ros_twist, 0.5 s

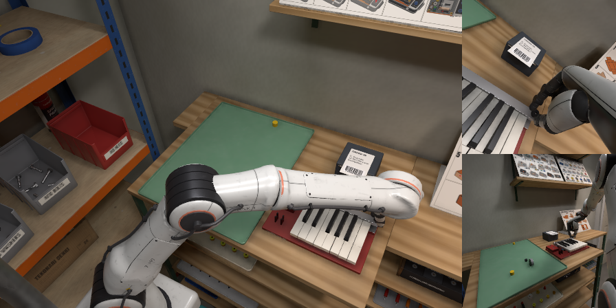R 565 -487 945, -2 -1 -100, 100 -7 -2, 0, tips 10 54 176, 34 77 179, 9 63 99, -14 58 88, -31 58 79. Base. Camera -86 -450 1801, 58 38 -71, 47 -88 -9

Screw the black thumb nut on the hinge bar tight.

twist: {linear: {x: 0.000, y: 0.000, z: 0.000}, angular: {x: 0.00, y: 0.00, z: 0.00}}
gripper: {position: 0.000}
thumb: {thumb_x: 0.014, thumb_y: 0.001, thumb_z: -0.005}
index: {index_x: -0.010, index_y: 0.001, index_z: -0.002}
middle: {middle_x: 0.000, middle_y: 0.000, middle_z: 0.000}
ring: {ring_x: 0.000, ring_y: 0.000, ring_z: 0.000}
little: {little_x: 0.000, little_y: 0.000, little_z: 0.000}
cmd_vel: {linear: {x: 0.000, y: 0.000}, angular: {z: 0.000}}
